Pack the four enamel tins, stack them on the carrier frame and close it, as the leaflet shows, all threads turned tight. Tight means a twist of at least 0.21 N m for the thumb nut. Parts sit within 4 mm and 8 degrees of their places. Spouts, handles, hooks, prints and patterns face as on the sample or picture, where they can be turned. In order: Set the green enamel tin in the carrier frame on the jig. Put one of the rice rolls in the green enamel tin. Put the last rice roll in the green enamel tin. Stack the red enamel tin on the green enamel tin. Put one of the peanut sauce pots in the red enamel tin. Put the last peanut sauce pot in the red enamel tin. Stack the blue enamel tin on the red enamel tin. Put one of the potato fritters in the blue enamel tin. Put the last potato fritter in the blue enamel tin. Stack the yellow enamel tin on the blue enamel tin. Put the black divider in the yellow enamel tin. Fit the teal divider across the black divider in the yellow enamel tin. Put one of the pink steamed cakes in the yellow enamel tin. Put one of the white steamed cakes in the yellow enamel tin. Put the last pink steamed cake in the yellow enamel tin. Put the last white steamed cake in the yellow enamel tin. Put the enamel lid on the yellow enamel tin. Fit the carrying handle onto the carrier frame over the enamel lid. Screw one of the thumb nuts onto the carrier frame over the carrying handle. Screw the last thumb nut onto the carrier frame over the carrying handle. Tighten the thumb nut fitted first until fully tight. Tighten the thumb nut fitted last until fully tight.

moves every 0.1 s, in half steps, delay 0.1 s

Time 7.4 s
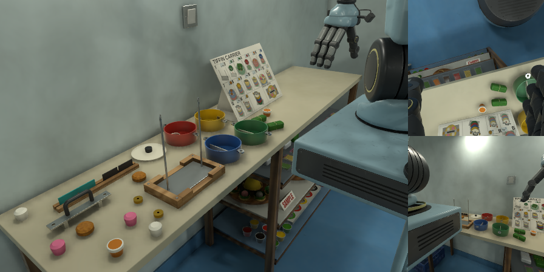C526 R616568535499600501415500448152t500408676i530590678m500590678r470590678e607427445

R548500487499508498500 B510500516
R544500487499508498500 B508500514
R538500489500506500500 B506500511
R533500489500506500500 B505500508
R528500492 B504500506
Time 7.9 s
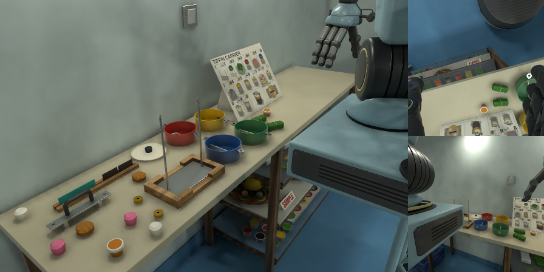C526 R617568535499600501414500449152t500408676i530590678m500590678r470590678e604426446

R521500496500504500500 B503500504
R515500498
R511500498500502500500
R509500499499502498500
hold
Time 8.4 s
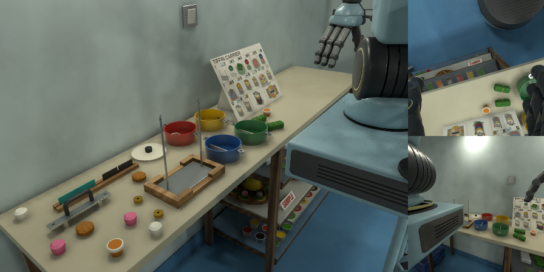C526 R620568535499600501413500450152t500408676i530590678m500590678r470590678e603426446

R500500500
hold
hold
R500498500
R496484500500498500500t500503500i500497500m500497500r500497500
R488470500500496500500t500505500i500495500m500495500r500495500
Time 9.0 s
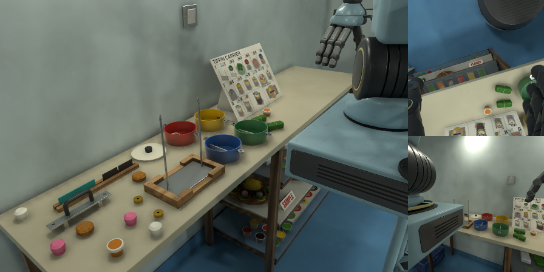C526 R620568535500600501413500451152t500408676i530590678m500590678r470590678e603426446

R469474500500492500500
R449490501500488500500t500502501i500499500m500499500r500499500
R425514504500480500500t500509502i500496501m500496501r500496501
R410530503500474500500t500501500i500501500m500501500r500501500
R402544501500468500500t500505502i500497501m500497501r500497501
